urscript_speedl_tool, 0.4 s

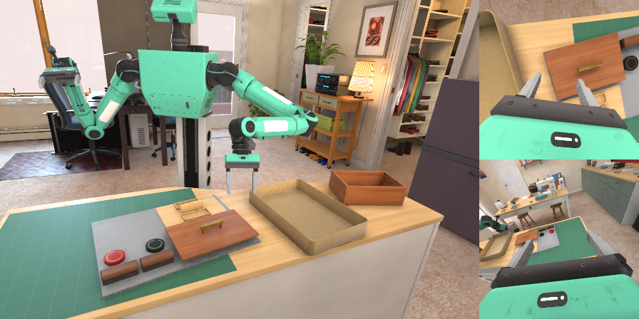R -702 140 1105, 38 28 -88, -92 8 -37, 110. L 26 421 811, 4 92 -39, -100 0 -10, 73. Base. Camera 1293, 2 36 93, 100 -5 0

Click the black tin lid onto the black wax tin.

speedl(in_tool([0.000, 0.001, 0.000, 0.00, 0.00, 0.00]), a=5) # right
rq_move(0) # right
speedl(in_tool([0.084, 0.226, 0.024, -0.17, 0.00, 0.41]), a=5) # left
rq_move(86) # left
set_base([0.000, 0.000, 0.000])
